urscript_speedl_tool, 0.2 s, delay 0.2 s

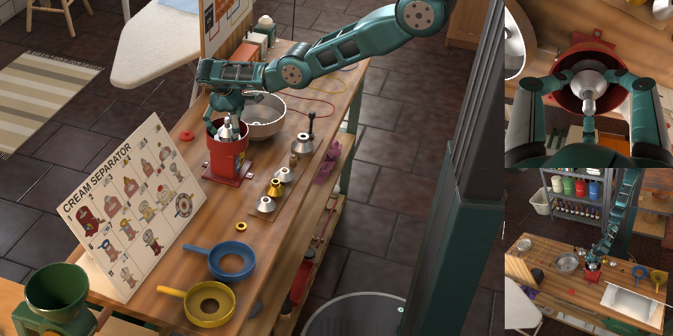R -57 1135 1493, 1 100 0, -57 1 -82, 56, tips 0 -36 153, 31 18 152, -32 19 153. Base. Camera 1290, 1 65 76, 100 -1 0

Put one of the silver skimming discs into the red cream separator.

speedl(in_tool([0.000, 0.000, 0.000, 0.00, 0.00, 0.00]), a=5)
rq_move(146)
set_thumb([0.000, -0.008, 0.000])
set_index([0.006, 0.006, 0.000])
set_middle([-0.007, 0.006, 0.000])
set_base([0.000, 0.000, 0.00])
